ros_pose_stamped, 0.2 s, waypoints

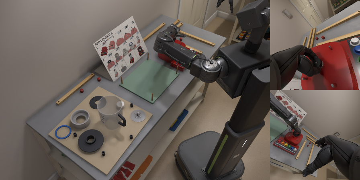R 449 -154 1286, 0 0 -100, 94 35 0, 81, tips 13 -10 103, 18 89 104, 3 90 105, -11 90 102, -24 88 86. L 642 68 959, -2 1 -100, -89 46 2, 24, tips 13 -23 104, 20 -61 105, 5 -59 105, -8 -34 53, -18 -33 48. Base. Camera -582 884 2051, 62 -26 -74, -40 -92 -1
right_pose: {position: {x: 0.4495, y: -0.1540, z: 1.2855}, orientation: {x: -0.571, y: -0.821, z: 0.000, w: 0.000}}
right_gripper: {position: 0.0806}
right_thumb: {thumb_x: 0.0125, thumb_y: -0.0104, thumb_z: 0.1033}
right_index: {index_x: 0.0177, index_y: 0.0891, index_z: 0.1042}
right_middle: {middle_x: 0.0033, middle_y: 0.0897, middle_z: 0.1053}
right_ring: {ring_x: -0.0106, ring_y: 0.0900, ring_z: 0.1022}
right_little: {little_x: -0.0237, little_y: 0.0879, little_z: 0.0857}
left_pose: {position: {x: 0.6417, y: 0.0682, z: 0.9589}, orientation: {x: 0.519, y: -0.855, z: -0.009, w: 0.004}}
left_gripper: {position: 0.0239}
left_thumb: {thumb_x: 0.0130, thumb_y: -0.0232, thumb_z: 0.1036}
left_index: {index_x: 0.0196, index_y: -0.0605, index_z: 0.1055}
left_middle: {middle_x: 0.0048, middle_y: -0.0588, middle_z: 0.1048}
left_ring: {ring_x: -0.0083, ring_y: -0.0336, ring_z: 0.0526}
left_little: {little_x: -0.0177, little_y: -0.0332, little_z: 0.0475}
base: {forward: 0.0000, left: 0.0000, turn_left: 0.000}

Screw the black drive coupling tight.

right_pose: {position: {x: 0.4492, y: -0.1545, z: 1.2856}, orientation: {x: -0.571, y: -0.821, z: 0.000, w: 0.001}}
right_thumb: {thumb_x: 0.0125, thumb_y: -0.0103, thumb_z: 0.1033}
right_index: {index_x: 0.0178, index_y: 0.0890, index_z: 0.1043}
right_ring: {ring_x: -0.0106, ring_y: 0.0899, ring_z: 0.1022}
left_pose: {position: {x: 0.6425, y: 0.0684, z: 0.9590}, orientation: {x: 0.280, y: -0.960, z: -0.004, w: 0.003}}
left_gripper: {position: 0.0086}
left_thumb: {thumb_x: 0.0140, thumb_y: -0.0432, thumb_z: 0.0966}
left_index: {index_x: 0.0186, index_y: -0.0475, index_z: 0.1015}
left_middle: {middle_x: 0.0048, middle_y: -0.0468, middle_z: 0.0998}
left_ring: {ring_x: -0.0083, ring_y: -0.0336, ring_z: 0.0506}
left_little: {little_x: -0.0177, little_y: -0.0332, little_z: 0.0455}
base: {forward: -0.0001, left: 0.0000, turn_left: 0.000}
